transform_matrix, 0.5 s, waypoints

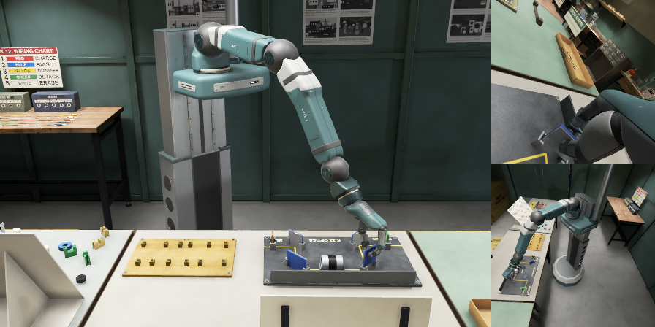R 742 38 73, 7 -4 -100, 99 10 7, 2, tips 15 37 124, 21 54 125, 4 54 125. Base. Camera 1389 -855 728, -75 56 -35, 60 80 -2
matrix: -0.096 0.993 0.074 0.742 0.994 0.099 -0.045 0.038 -0.052 0.069 -0.996 0.073; gripper: 0.002; thumb: 0.015 0.037 0.124; index: 0.021 0.054 0.125; middle: 0.004 0.054 0.125
base: 0.000 0.000 0.000

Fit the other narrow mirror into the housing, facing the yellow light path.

matrix: -0.095 0.992 0.081 0.742 0.994 0.099 -0.046 0.037 -0.053 0.076 -0.996 0.056; gripper: 0.000; thumb: 0.015 0.044 0.122; index: 0.021 0.049 0.123; middle: 0.004 0.051 0.124
